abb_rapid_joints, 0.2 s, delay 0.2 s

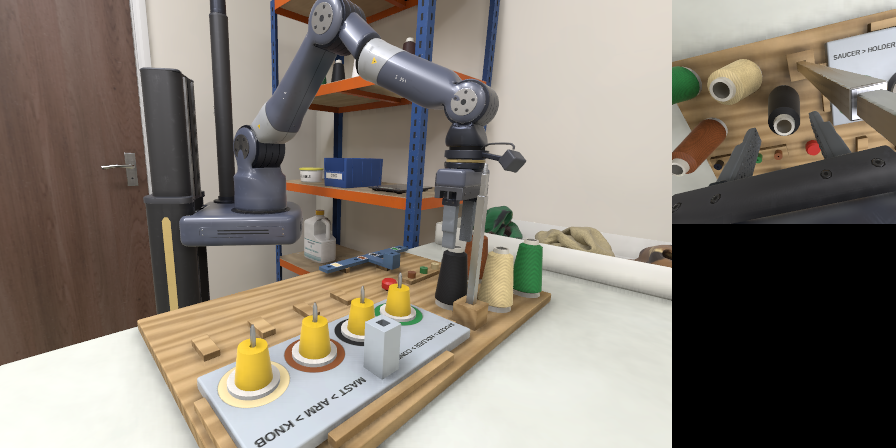R joints 47 53 64 0 64 4, 439 -409 145, 0 0 -100, -78 -62 0, 59. Torso joints 546. Base. Camera 150 -935 284, 13 97 -21, 99 -13 2
MoveAbsJ [47.2,52.6,64.1,-0.1,63.6,4.3], vmax, fine, tool0;
g_MoveTo 59.5;
Set_torso [546.2];
Set_base [0.0,0.0,0.0];

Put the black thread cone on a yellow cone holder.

MoveAbsJ [47.2,56.2,65.4,-0.1,58.6,4.2], vmax, fine, tool0;
g_MoveTo 60.0;
